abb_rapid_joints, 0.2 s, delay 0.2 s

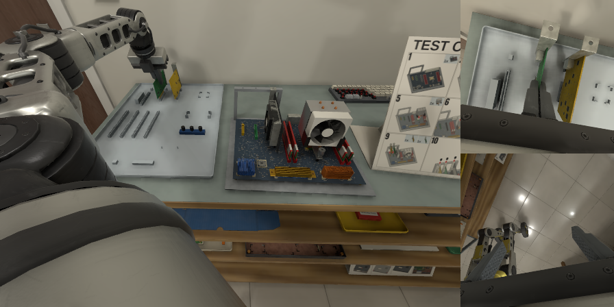R joints 150 -11 115 95 32 82 115, 334 -439 272, 0 0 -100, 0 -100 0, 110. L joints 90 84 -87 51 -96 70 13, 386 745 68, 27 26 -93, 70 -71 0, 1. Torso joints 358. Base. Head 46 45. Camera 96 59 374, 49 51 -70, 72 -69 0
T_ROB_R: MoveAbsJ [150.3,-11.3,115.4,95.3,31.7,82.1,114.7], vmax, fine, tool0;
T_ROB_R: g_MoveTo 110.0;
T_ROB_L: MoveAbsJ [89.8,84.2,-87.1,51.3,-96.4,70.5,12.5], vmax, fine, tool0;
T_ROB_L: g_MoveTo 0.7;
Set_torso [357.7];
Set_base [0.0,0.0,0.0];
Set_head [46.3,44.6];

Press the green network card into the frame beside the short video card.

T_ROB_L: MoveAbsJ [98.3,85.0,-80.1,59.0,-105.5,84.7,16.9], vmax, fine, tool0;
T_ROB_L: g_MoveTo 0.3;
Set_base [0.0,-0.1,0.0];
Set_head [46.2,44.6];
